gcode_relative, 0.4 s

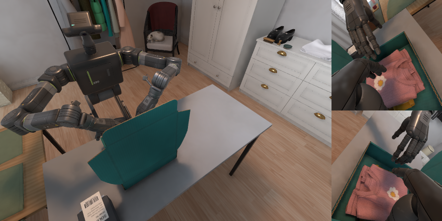R 527 -111 154, -1 0 -100, 17 99 0, 96, tips 16 -12 123, 24 130 111, 4 135 117, -15 130 111, -34 117 93. L 528 85 154, -1 0 -100, -18 98 0, 96, tips 15 12 123, 21 -106 124, 4 -107 125, -13 -107 121, -28 -104 102. Base. Camera 1069 -138 782, -59 38 -71, 56 83 -1

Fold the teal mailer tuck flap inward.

T1 G91 G1 X-3.7 Y0.1 Z2.1 A0.0 B-0.2 C0.0 S96.0
T2 G91 G1 X-3.7 Y0.1 Z2.1 A0.0 B-0.2 C0.0 S95.5
M100 (base) -0.6 0.0 0.0
